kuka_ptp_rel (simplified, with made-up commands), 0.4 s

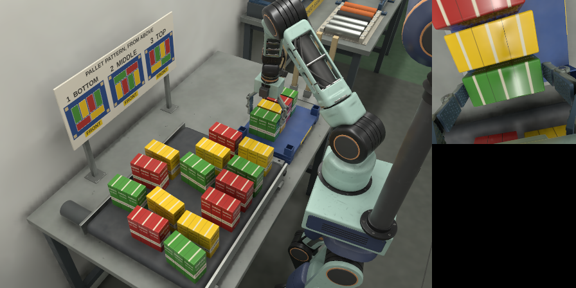R joints 20 46 -33 106 38 38 22, 367 -346 61, 0 -1 -100, -99 12 0, 124. Torso joints 424. Base. Camera 56 843 1065, 29 -66 -69, -91 -41 0

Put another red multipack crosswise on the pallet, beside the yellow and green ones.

PTP_REL {A1 -1.45, A2 -2.50, A3 -1.84, A4 0.37, A5 -1.79, A6 2.20, A7 1.37}
